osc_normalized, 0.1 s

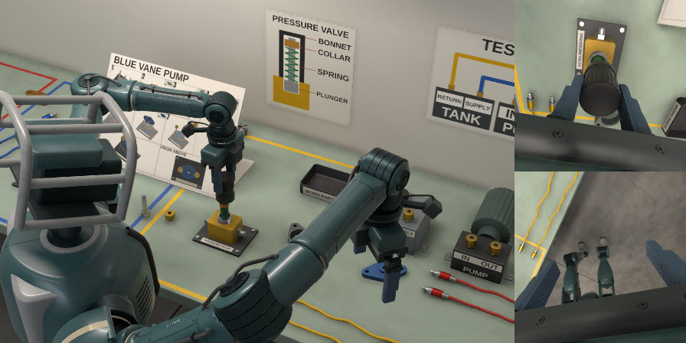R 503 -202 402, 0 0 -100, 0 -100 0, 110. L 393 386 171, 0 0 -100, 77 64 0, 42. Base. Camera 48 -1073 1363, 22 76 -61, 96 -29 -1

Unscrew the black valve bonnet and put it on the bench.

[0.000, 0.000, 0.000, 0.000, 0.000, 0.000, -1.00, 0.117, 0.051, -0.005, 0.005, 0.003, -0.218, 0.41, 0.000, 0.000, 0.000]
